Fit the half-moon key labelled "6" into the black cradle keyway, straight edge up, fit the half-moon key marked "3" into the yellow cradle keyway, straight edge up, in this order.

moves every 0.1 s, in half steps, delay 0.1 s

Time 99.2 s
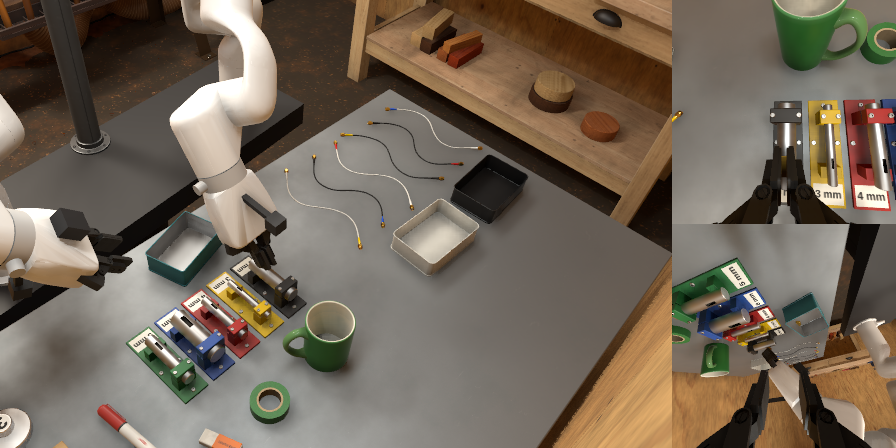C547 R437686393552570549448481583032e337616441 L491714418542586472434509426005e466621531

L497502497
L499502498498500501500
L500502500495500504500
L501502502494500505500
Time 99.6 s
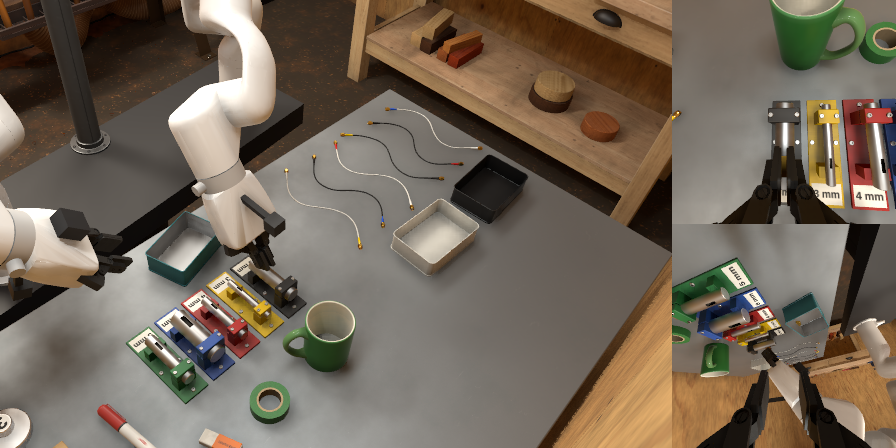C547 R437686393552570549448481583032e337616441 L490715417542586472434508426005e466621531

L501502502494500505500
L501502502494500505500
L501502502494500507500
hold
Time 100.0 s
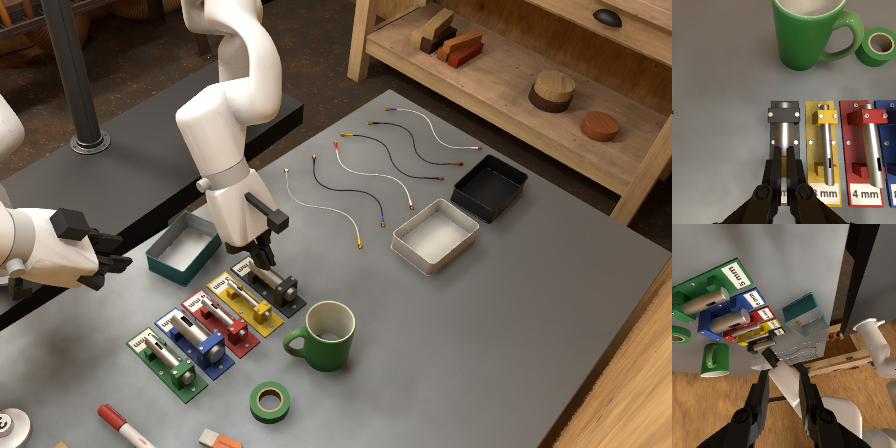C547 R437686393553570549448481583032e337616441 L490715417539586468433503426005e466620533

hold
L502502499
L502504499
hold
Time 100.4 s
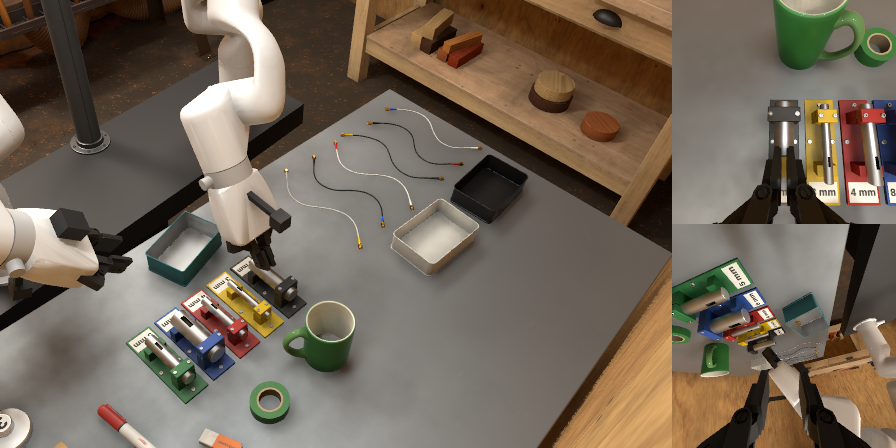C547 R437686393553570549448481583032e337616441 L490715418537587467433500426005e467620533

L500502500
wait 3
L500500500500500500510
L500500500500500500507
hold
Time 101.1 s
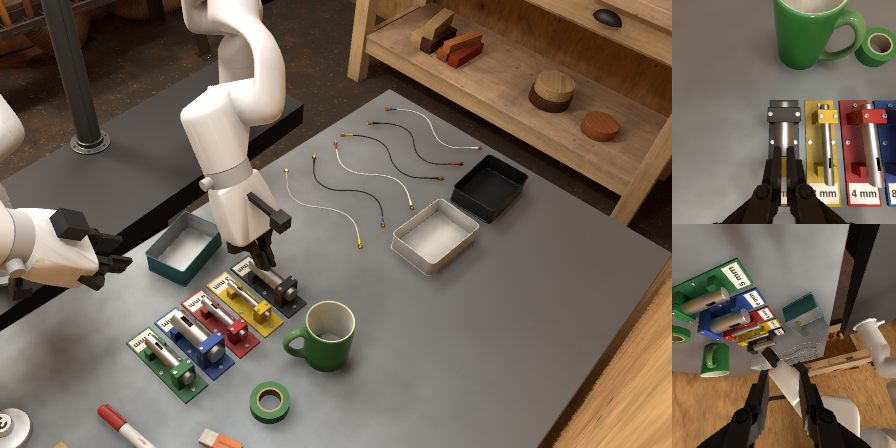C547 R437686393552570549448481583032e337616441 L490715418537587467433500426006e467620533

hold
hold
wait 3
L502492499504500505503
L500484500512500512495
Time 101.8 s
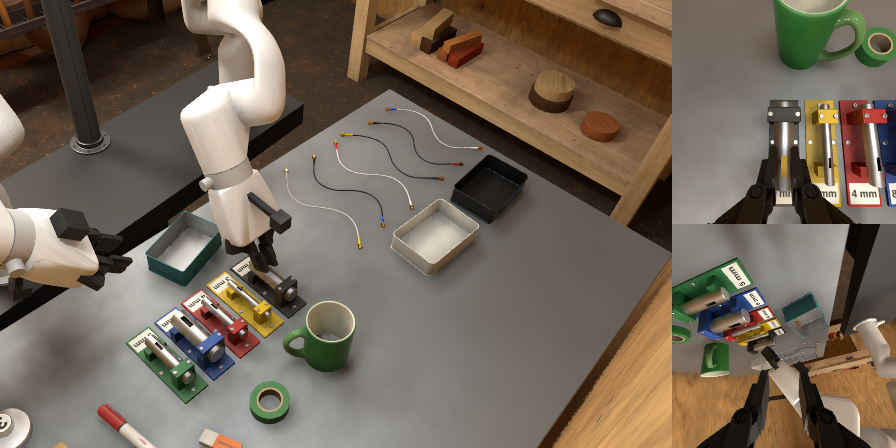C547 R437686393552570549448481583032e337616441 L490715418537587467433500426013e467620533

L503486501522498525500
L499498503532500536488
L499506503536500541500
L495504503536500541500
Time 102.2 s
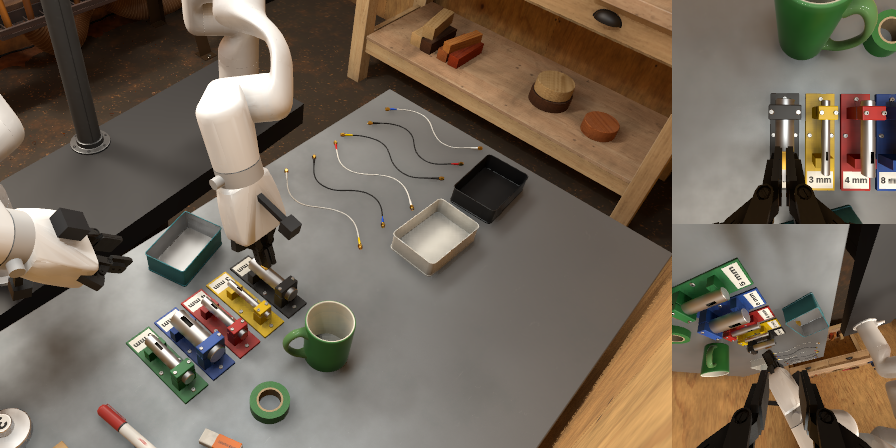C547 R437686393553570549448481583032e337616441 L491713418523595480434500425000e470622530

L495506503528500531500e522536457
L498514501516500521500e512528468
L498518501509500509500
L500516500
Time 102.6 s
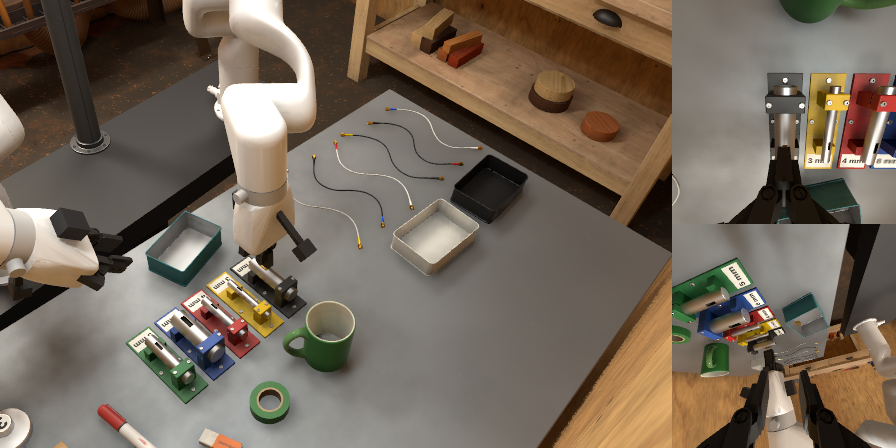C547 R437686393552570549448481583032e337616441 L490715418502600498433500425000e475629522

hold
hold
hold
R505500497492488493500 L499488503497500499500
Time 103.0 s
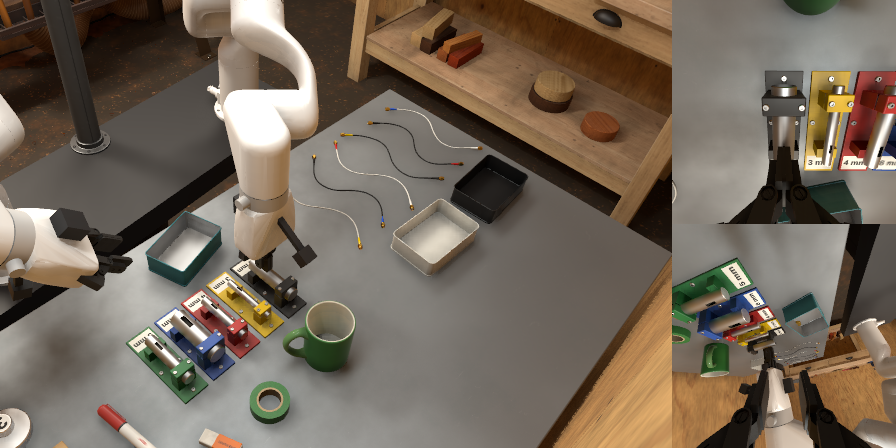C547 R437686393552570549448481583032e337616441 L490716418500600500433500425000e475630521

R508500494483478482497 L495470504492500497500
R510500493477470473500 L487452510474498492500
R507498492473466470497 L477448517458498486500
R512498492470462468500 L467454524451508485500
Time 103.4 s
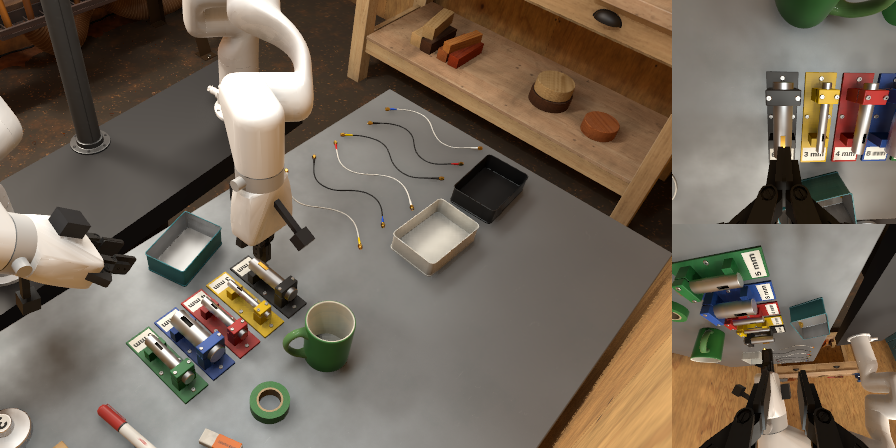C547 R438686392554569549436495577029e337616439 L489711419503600492434496425000e473625527

R513500490466458465500e492504477 L467458524456522485500
R514500492466458465500 L468474517474540488500
R514500492466456465497 L473492508492556488500
R513500490465456463500 L478504504503562488500
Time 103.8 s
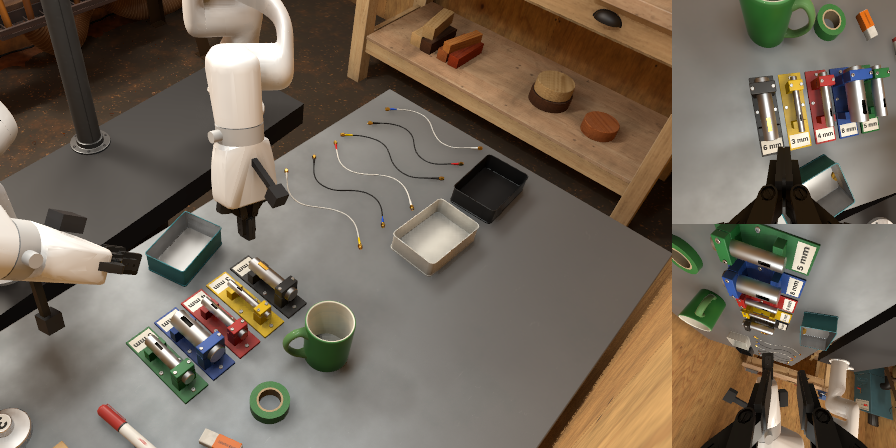C547 R441686390556567549419532548025e336616435 L481702423508593463419484443000e468615545

R512500492466458465500 L478502501506562489500
R511498491466458465500 L476500500506562489500
R514500492465456463496e496506471 L477504502507564490500
R513502490466458465500 L479504503507562490500
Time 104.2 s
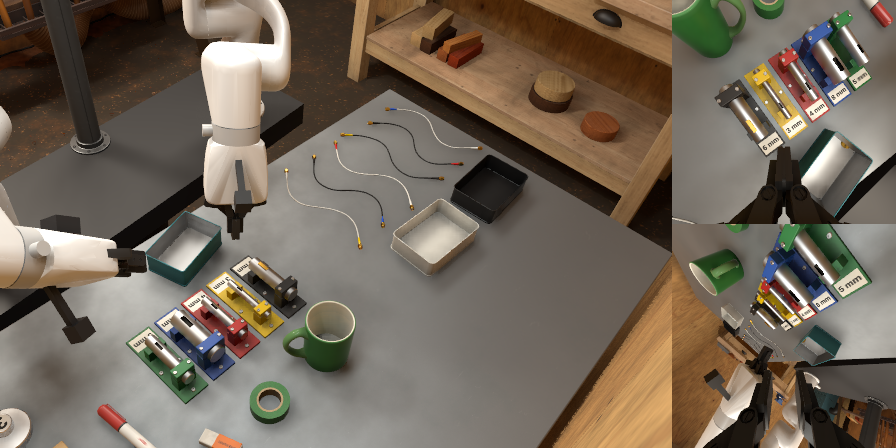C547 R444686388556565551421561510022e336616430 L477703424499594465401494484000e469615545

R513500490466458465500 L477502502506562489500
R514498492465458463500 L475502503506562489500
R512500492465456463497 L479502503508562488500
R512498492465456463500 L480504505508564488500
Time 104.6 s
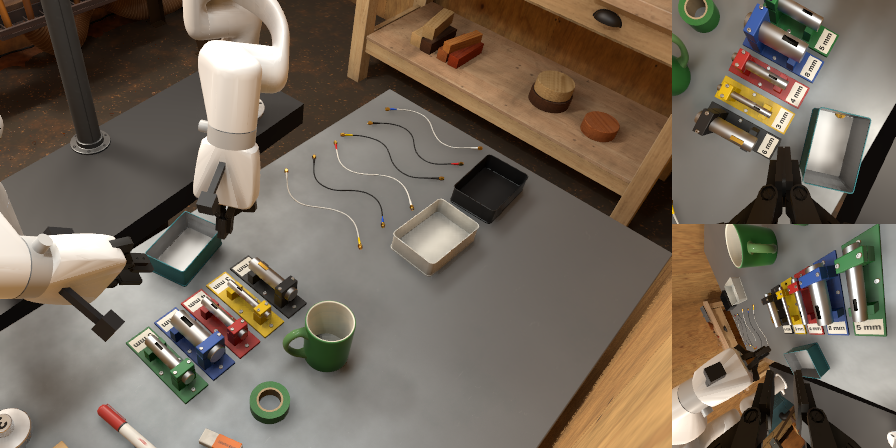C547 R447686386557563553442576472018e336617424 L472703424493595471404501528000e470615544

R511500491466458465500e495512465 L478502504506564489500
R512500492468458464500 L479502503506562489500
R513500490466458465497 L478502501508562490500
R512500492470462468500 L478504504508562490500
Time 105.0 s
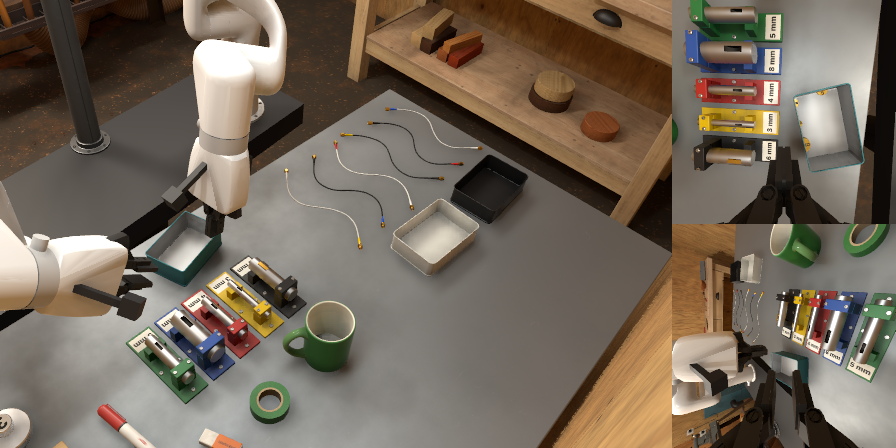C547 R449686385556561556476576440015e335619417 L468704425490597479427507568000e471617541

R510500493473466470500 L479502503506562489500
R508500494475470474500 L478502504506562489500
R508500494479474479500 L478502504506562489500
R505500496488486488500 L479504503508562488500
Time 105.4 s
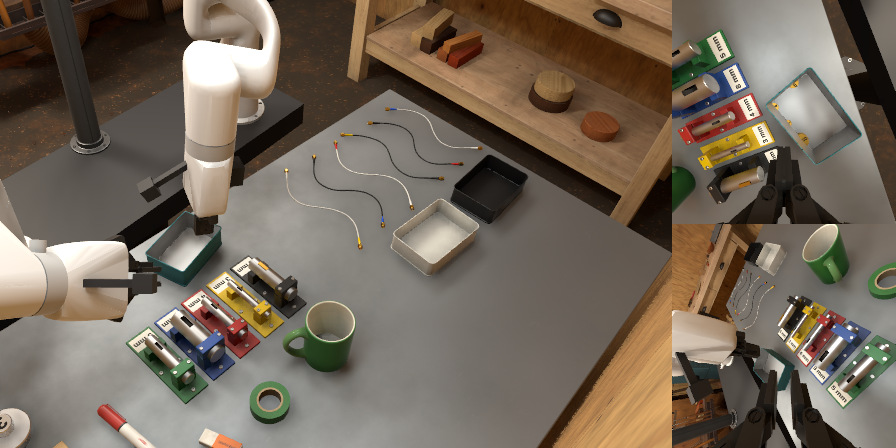C547 R451686383554561557508564424014e335622411 L463705426490599488465508593000e473618537

R501498497496496495500 L479502503508562488500
L478502504508562488500
R500500500 L481504502506560489500
L481516502507556490500
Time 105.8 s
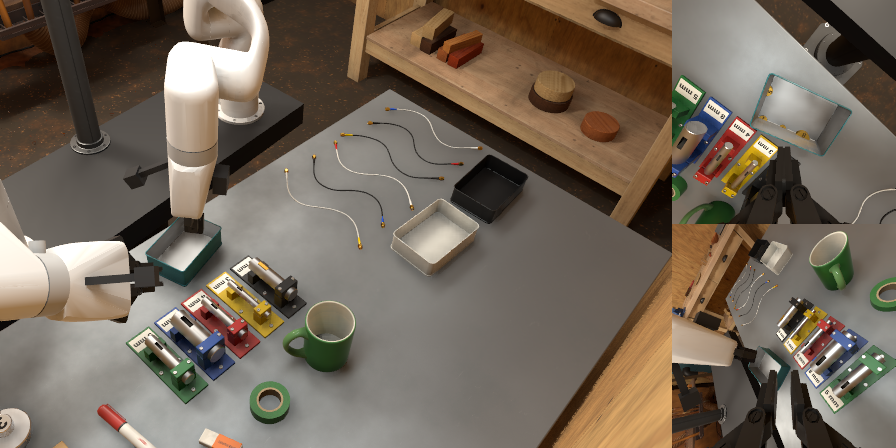C547 R452686383554561557513561422014e335623409 L459705427496600496509504599000e473621533

L484530503505548491500
L490542502504530494500
L495546503
L500532500
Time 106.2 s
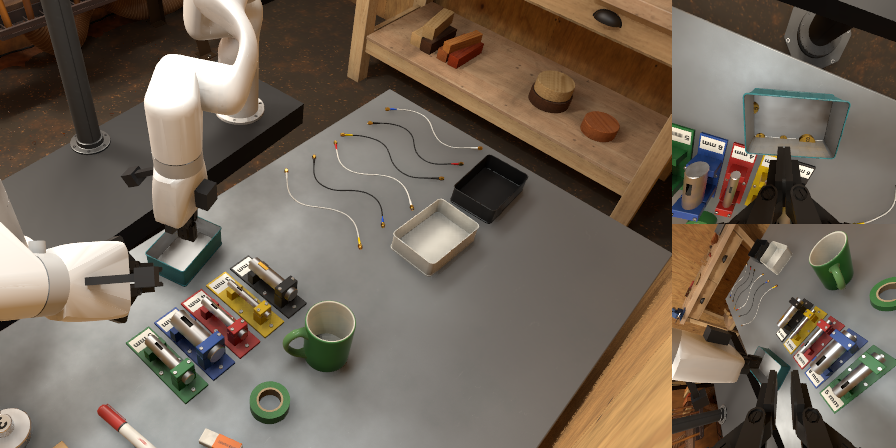C547 R452686383555561557513561422014e335623409 L456712427500600500538500593000e473623529

hold
hold
hold
hold
hold
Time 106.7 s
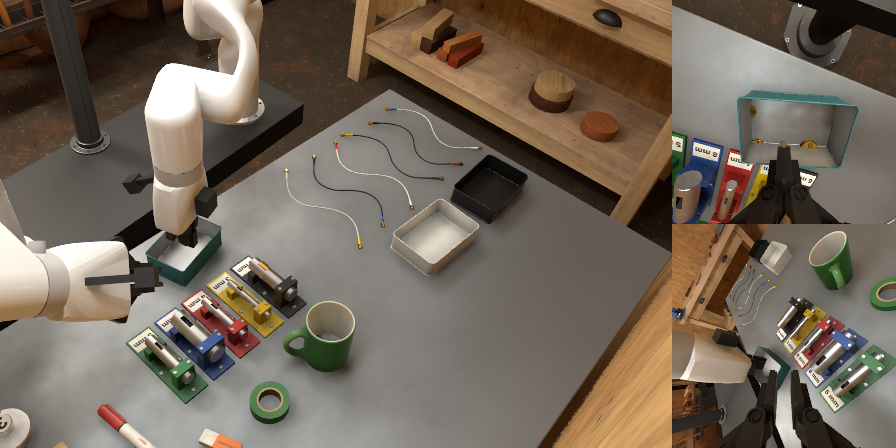C547 R452686383554561557513562422014e335623409 L456714427500600500537500593000e474624528

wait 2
L504520505500506500500
L508542507498512501500
L509558505501510502500
L504554500
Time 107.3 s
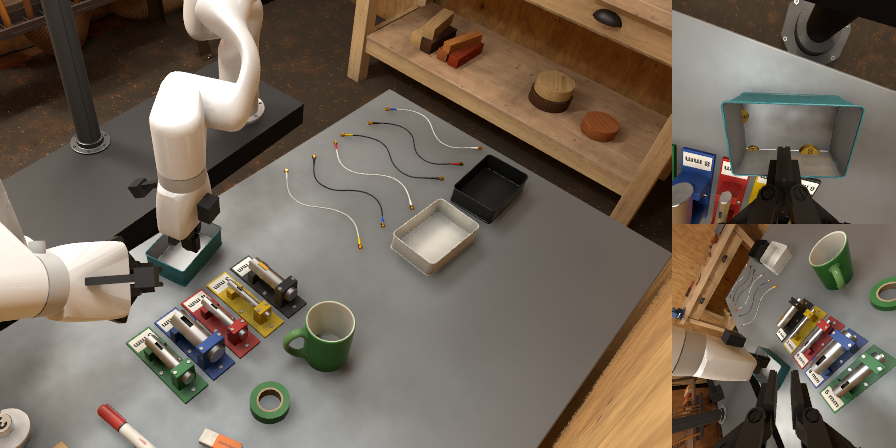C547 R452686383555561557513562422014e335623409 L457720428500600500542500591000e474624528

L503540497
L504526500
L505510496
hold
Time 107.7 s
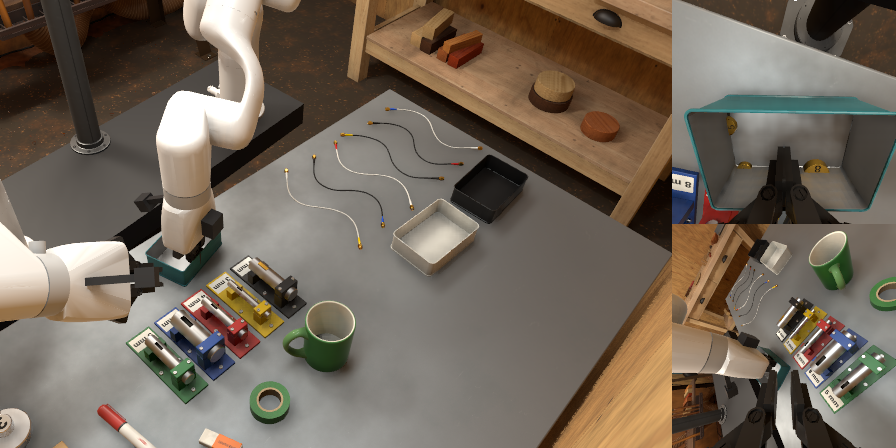C547 R452686383554561557513562422014e335623409 L458727427500600500542500591000e476627525

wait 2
L497502503
L495502504
L492504506
L491504504
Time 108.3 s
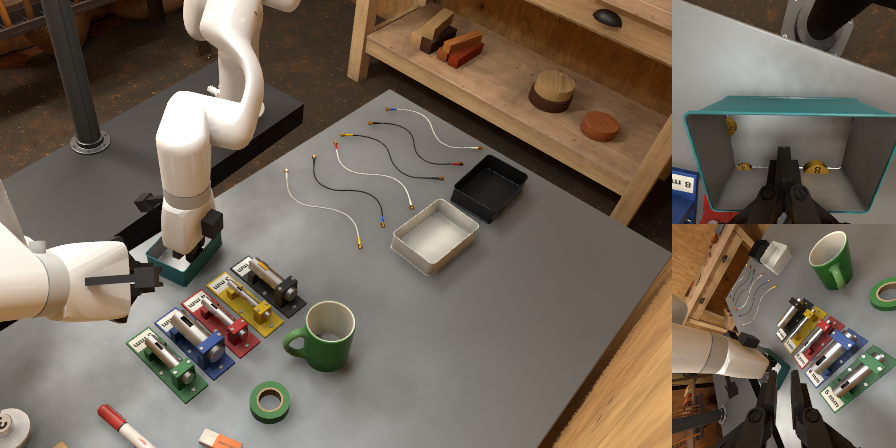C547 R452686383554561557513562422014e335623409 L458727428500600500542500591000e476627525

L489504505
L489502505
L491498504
L496494500500500500520
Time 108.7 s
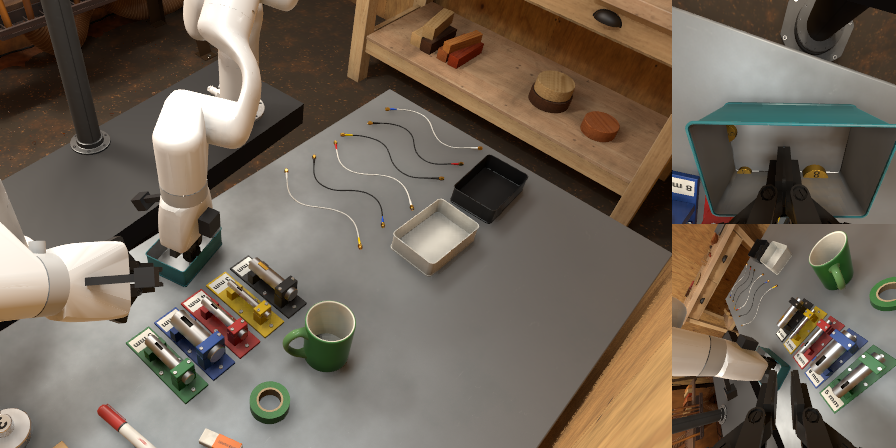C547 R452686383554561557513562422014e335623409 L456727428500600500542500591000e475626525

L501490493
L503486488
hold
hold
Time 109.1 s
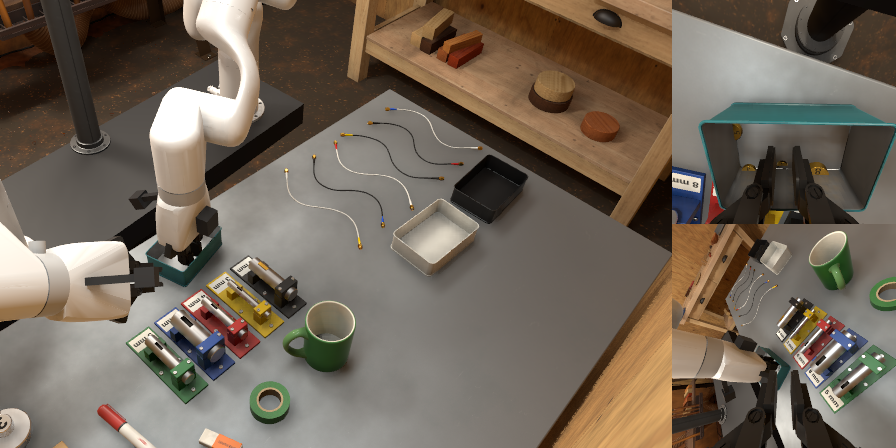C547 R452686383554561557513562422014e335623409 L456725427500600500542500591020e475626525

hold
hold
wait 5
L500504500500502500500
L502510499
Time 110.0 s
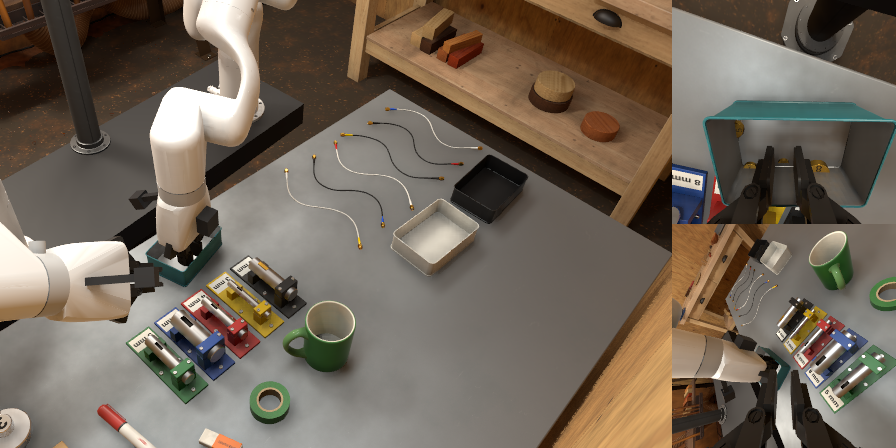C547 R452686383554561557513562422014e335623409 L456725427500600500542500591020e475626525

L502516499500502500500
L502514499500502500500
L500508500
hold
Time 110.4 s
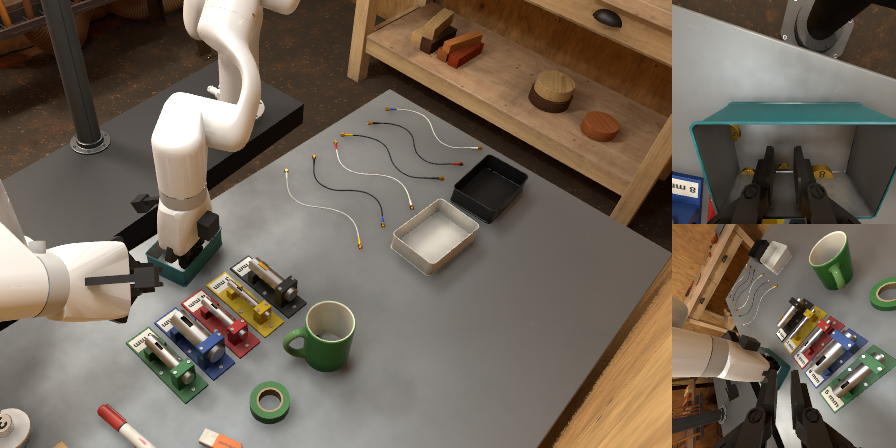C547 R452686383554561557513562422014e335623409 L456728427500600500544500590020e476627524

hold
hold
hold
hold
L498500501
hold
hold
L498502501
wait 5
L500502500500500500490
hold
hold
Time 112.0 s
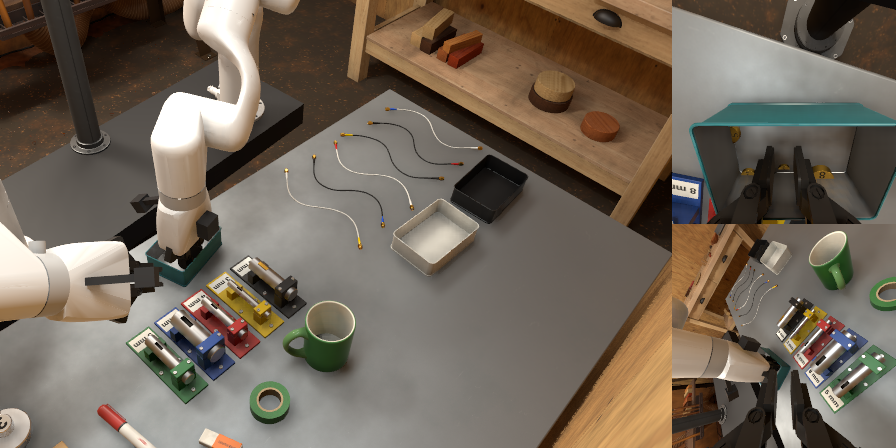C547 R452686383554561557513562422014e335623409 L456728427500600500544500590020e476627524

L500502500500500500497
L500502500500500500496
L500502500500500500496
hold
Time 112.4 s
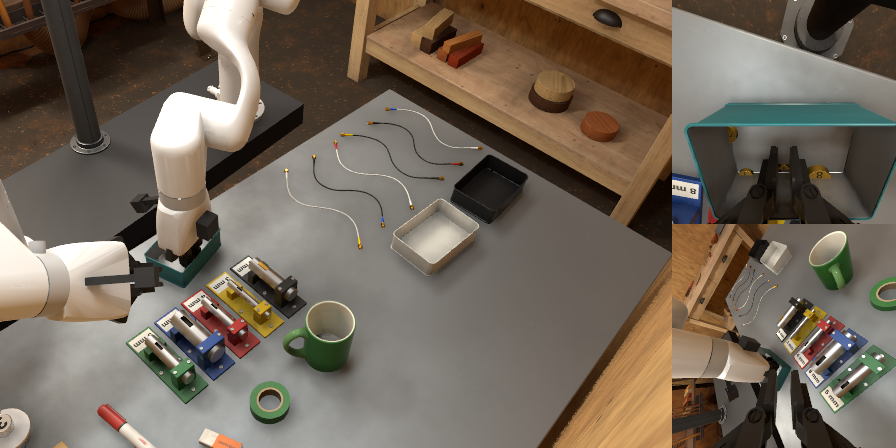C547 R452686383554561557513562422014e335623409 L456728427500600500544500590011e475627524

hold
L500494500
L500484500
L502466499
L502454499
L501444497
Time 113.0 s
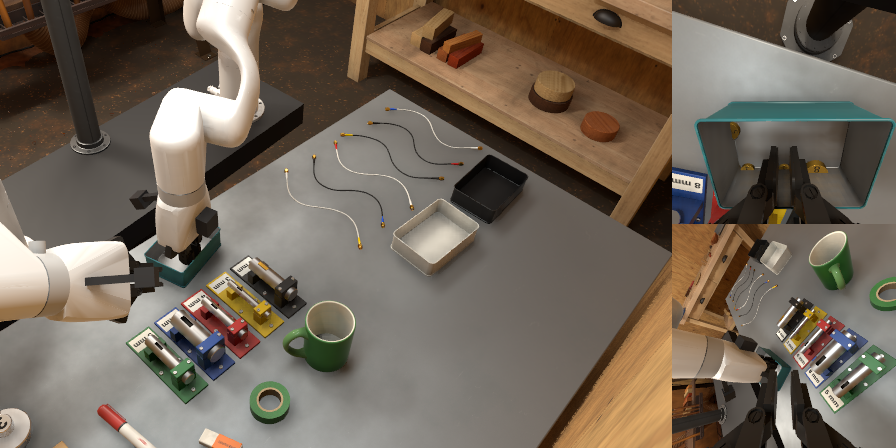C547 R452686383554561557513562422014e335623409 L456725427500600500544500590011e475626526

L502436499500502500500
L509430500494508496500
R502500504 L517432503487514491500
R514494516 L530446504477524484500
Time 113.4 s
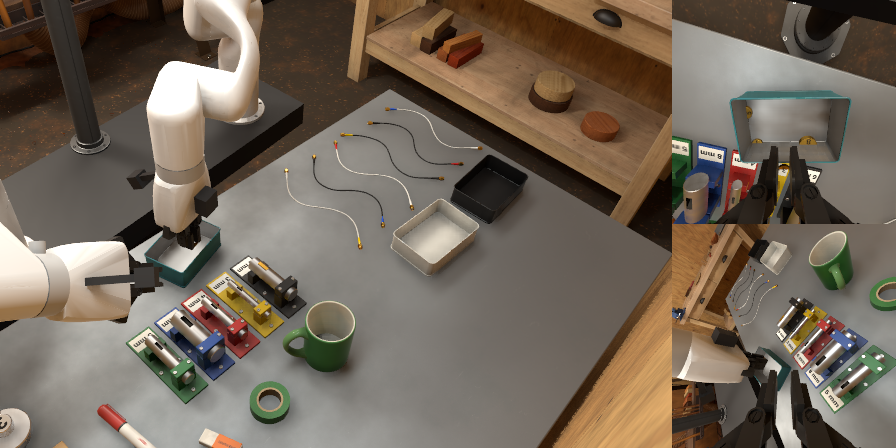C547 R452686383554561557513562422014e335623409 L457714427500600499545501589011e474623530

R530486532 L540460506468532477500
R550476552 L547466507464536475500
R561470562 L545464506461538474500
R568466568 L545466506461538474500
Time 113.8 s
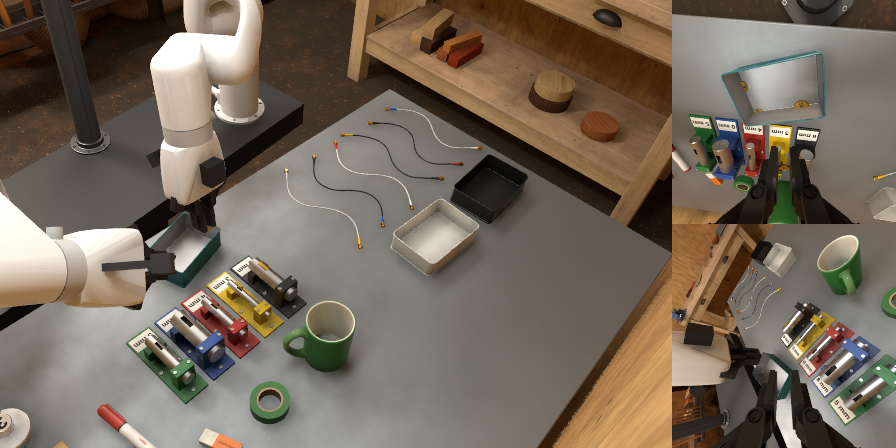C547 R456684387554561558513562422014e336622410 L463703428511597480561509578011e470615544

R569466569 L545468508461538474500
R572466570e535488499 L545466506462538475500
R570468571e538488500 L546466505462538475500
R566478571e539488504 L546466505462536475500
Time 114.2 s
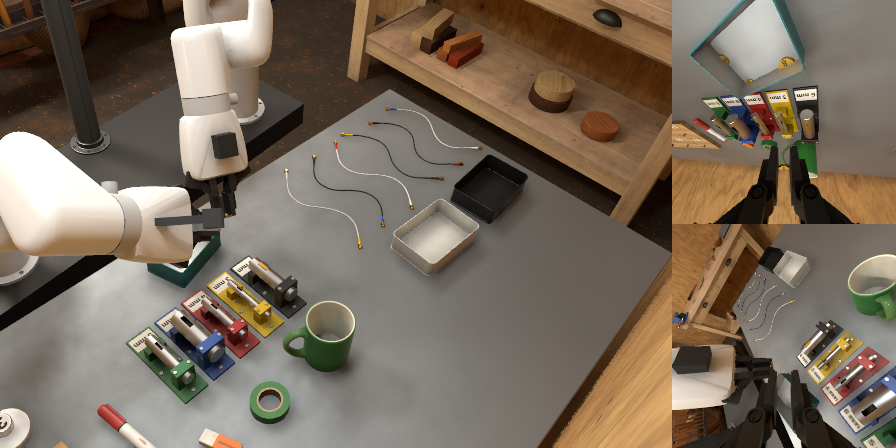C547 R472676403554561558513562422014e343619410 L473695429519583448584514552011e464611558

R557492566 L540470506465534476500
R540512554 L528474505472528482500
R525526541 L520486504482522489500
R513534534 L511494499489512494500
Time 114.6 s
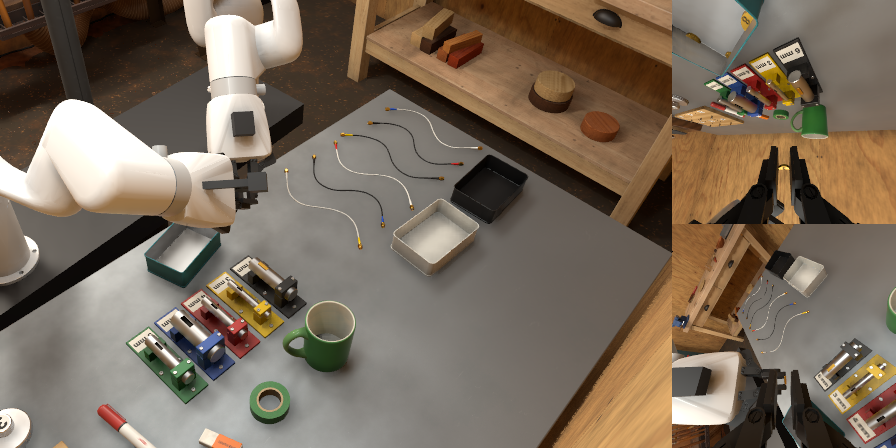C547 R483674415554561558513561422014e351616412 L481689430517567427595509530011e462611562

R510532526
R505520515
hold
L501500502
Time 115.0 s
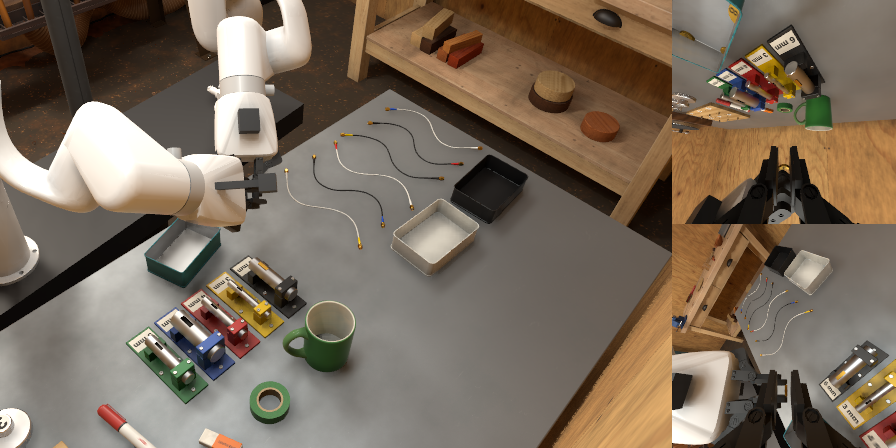C547 R486680422554561557513562422014e354616412 L483687430513561422597507522011e461611561

R500500500
hold
hold
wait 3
R500508504504502498500
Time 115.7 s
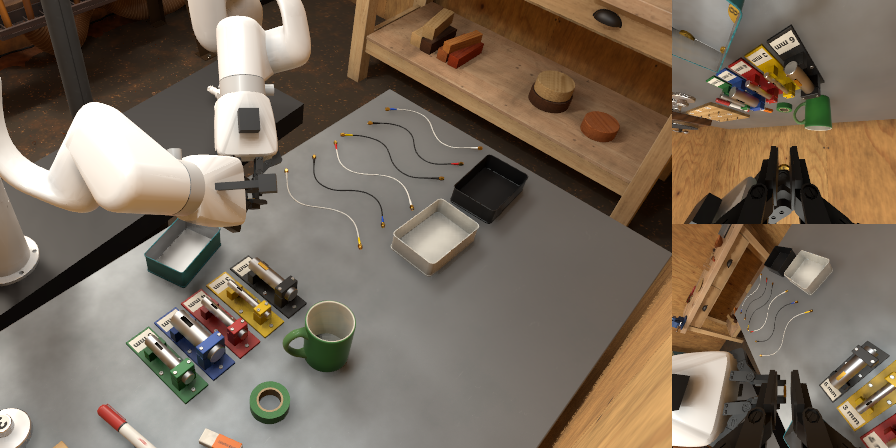C547 R486680422555561557513561422014e354616412 L483687431513561422597507522011e460611561

R499516507509504496500
R498518510
R497512508
R499506507
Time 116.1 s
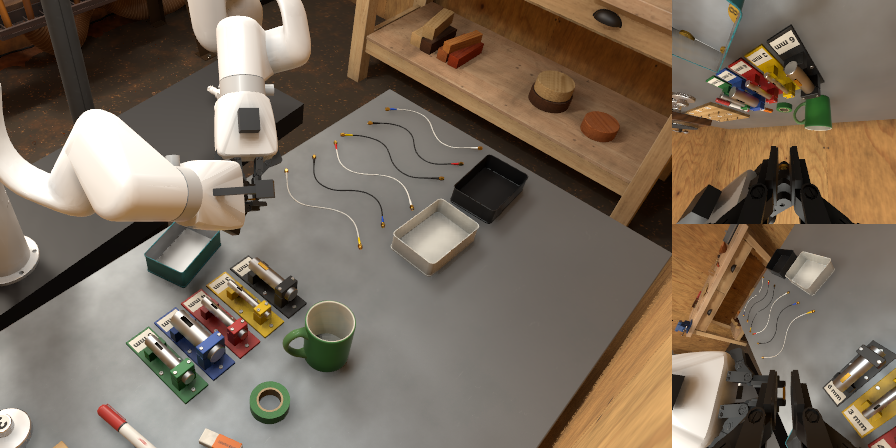C547 R486682423556558559513564424014e353617410 L483687431513561422597507522011e460611561

hold
hold
hold
R500500500500500500486
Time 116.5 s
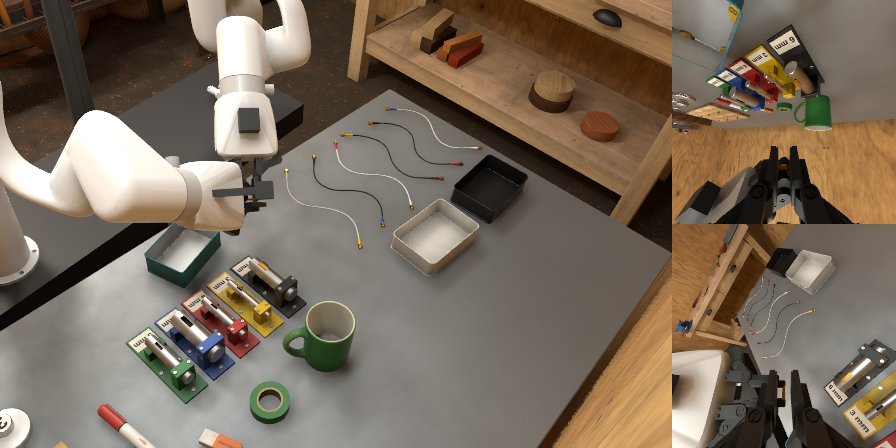C547 R485683424557558559513564425014e353617410 L483687431513561422597507522011e460611561

hold
hold
hold
hold
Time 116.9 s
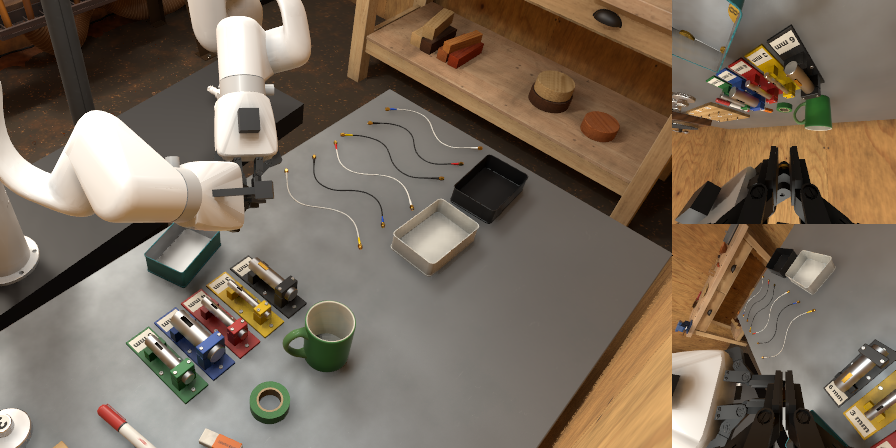C547 R485683424557558559513564425002e353617410 L483687431513561422597507522011e461611561

hold
L500500500500500500511
hold
hold
hold
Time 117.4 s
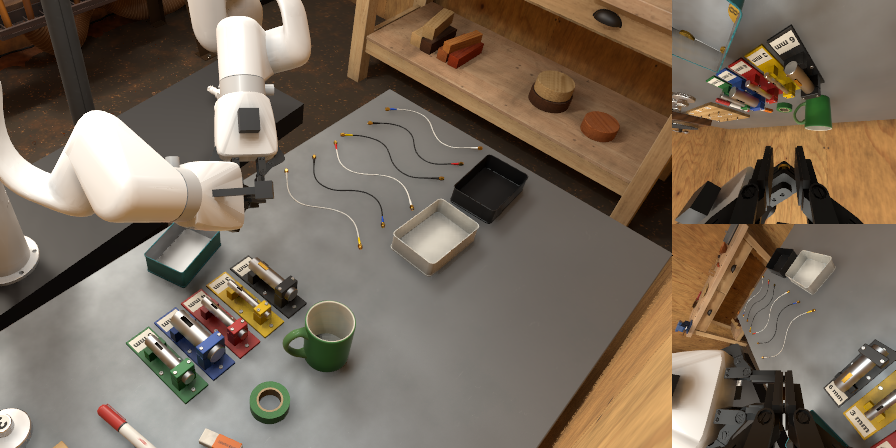C547 R485683424557558559513564425002e353617410 L483687431513561422597507522023e460611561

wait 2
R497500495496508500500 L497492508
R496502486488516503500 L497486517
R489516485478528506500 L497480523e517496532
R486532484470536507500 L502488523e528498533
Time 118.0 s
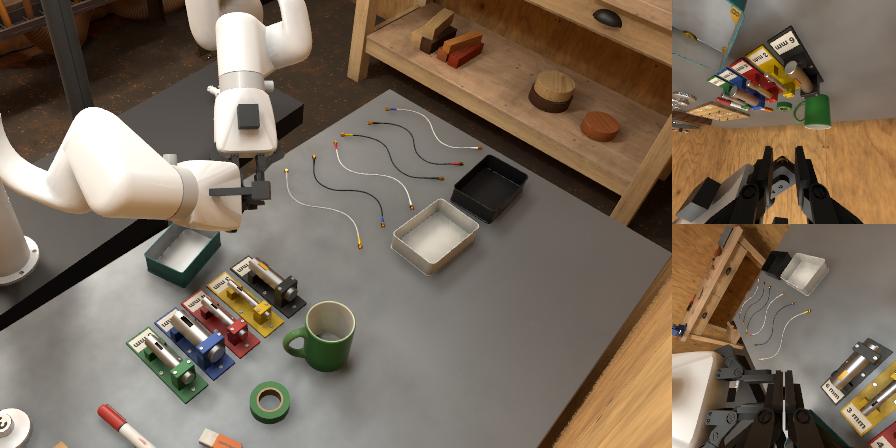C547 R485684423559559556510563423002e351616412 L483686432514561422597507523023e460611563

R479540488464542508500 L514492526e528498533
R481540482461546507500 L525500530e528500533
R482536489468540506500 L536500534
R487530491474530505500 L538500535
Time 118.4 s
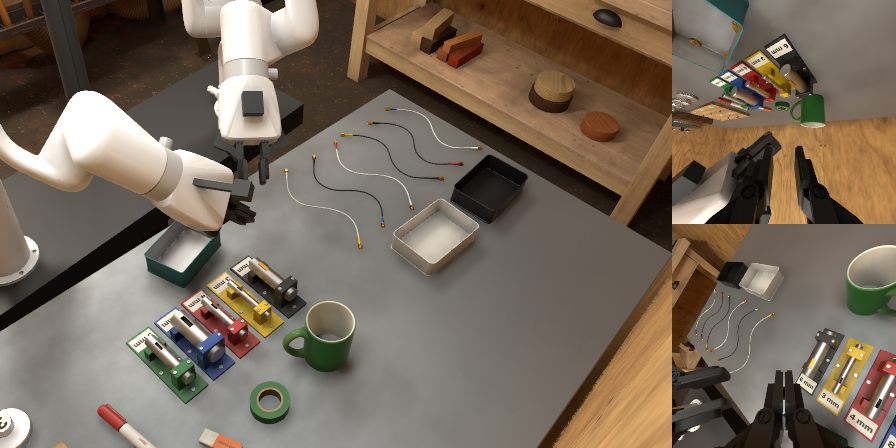C547 R481690419566572520482542411002e347614423 L485684438514561422597507522023e465610570

R489522490480526505500 L552506546
R489524494480524505500 L573504559500500500500
R489522494480524505500 L582510564
R488522492480522505500 L573512559
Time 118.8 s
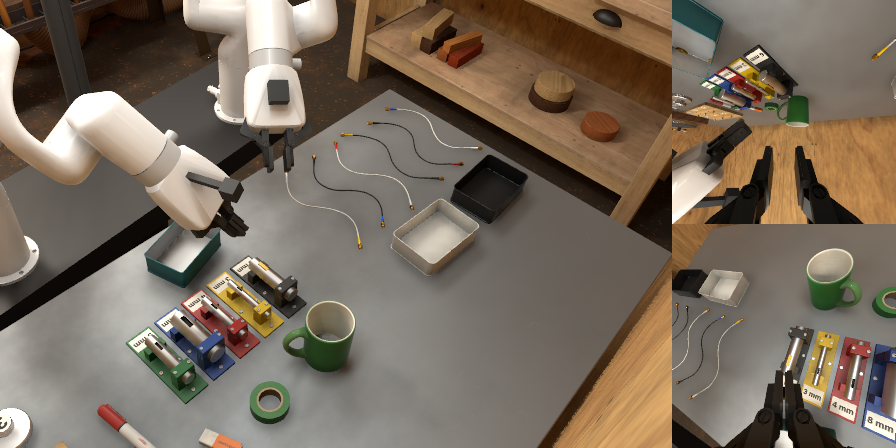C547 R479695417566575495462527411002e349612438 L496684447514561422597507523023e472612580

R488520492482524504500 L564508548
R489522494482524504500 L544506535
R487522491482522504500 L520502515502502499500
R488526492481522507500 L512500508
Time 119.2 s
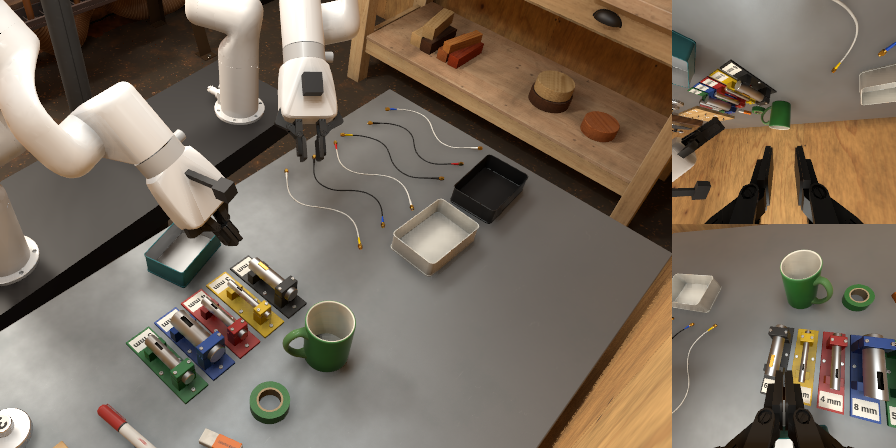C547 R476699416561575475447514416002e353613454 L508686457513561422597507522023e482616591

R488526492482522504500
R489528494482520504500
R491534495488514503500
R497538499
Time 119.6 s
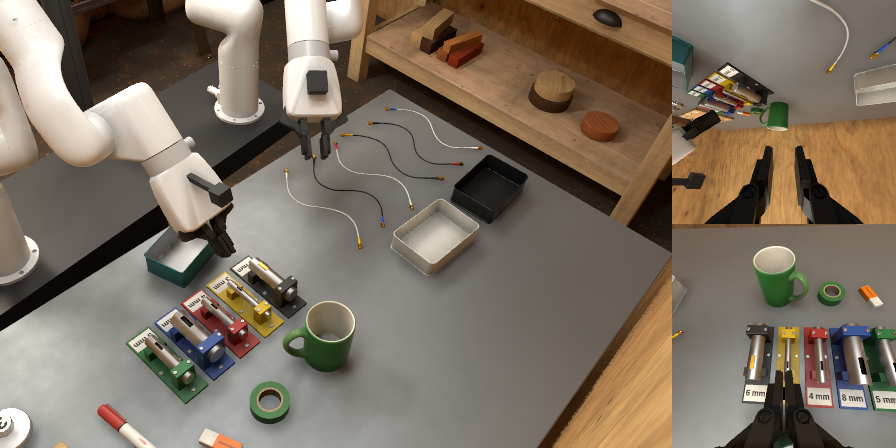C547 R474705414553573457435502424002e358618471 L510686458513562422597506521023e484617593

R499526498
hold
R501500502
hold
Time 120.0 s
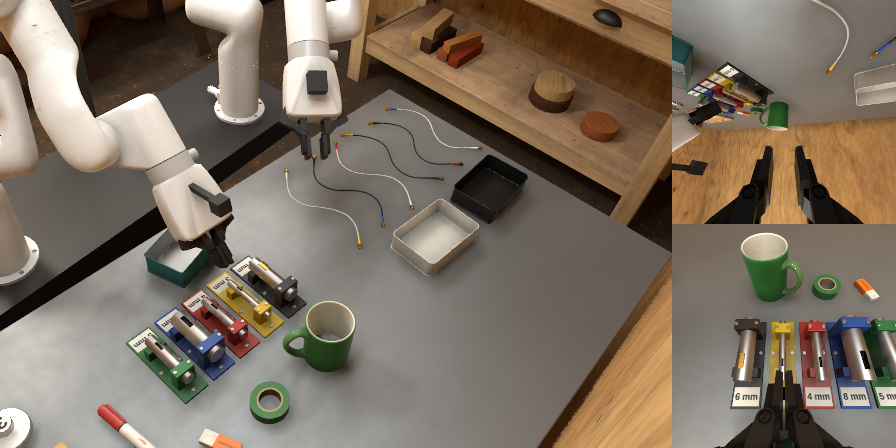C547 R473710414552572454433500426002e363620475 L510686458513561422597506521023e484617593

hold
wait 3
R513506490495500504500
R525512482490500507500
R535518475489500509500 L500500500
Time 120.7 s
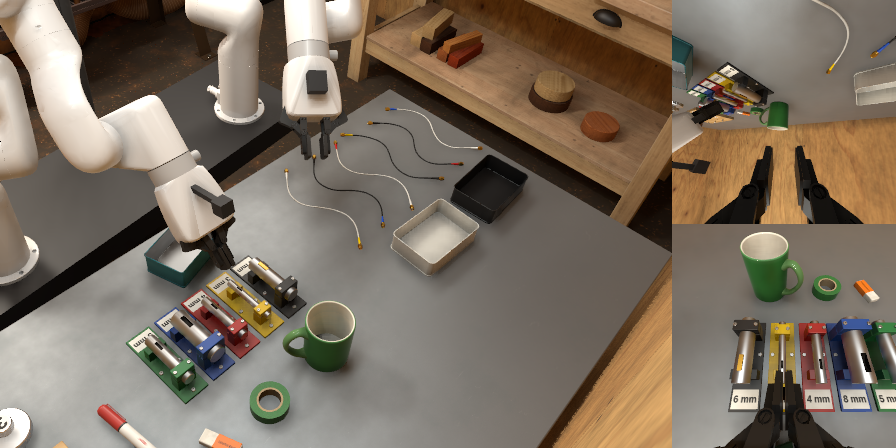C547 R475711412550572452433497426002e365620475 L510686458513561422597506521023e484617593

R532520474489500509500
R526522479492500506500
R516522491495500504500
R505516497
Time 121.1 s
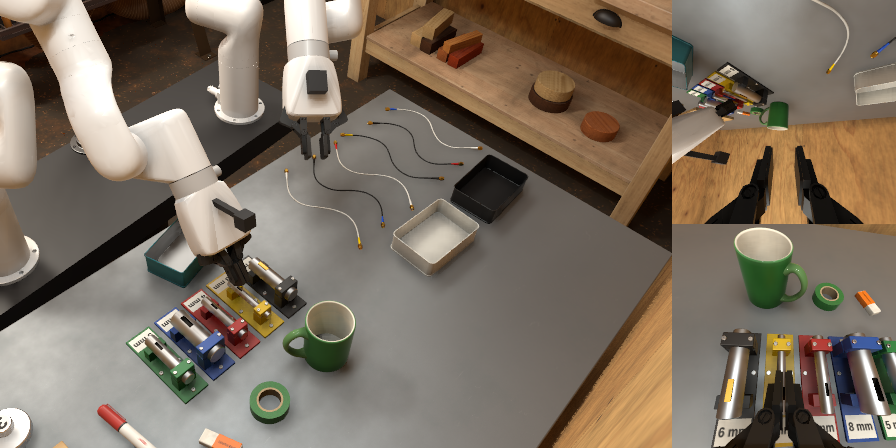C547 R480715408546571447433489427002e377623478 L510686458513561422597506522023e484617593

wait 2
R499500498
hold
R499502498
R499506498
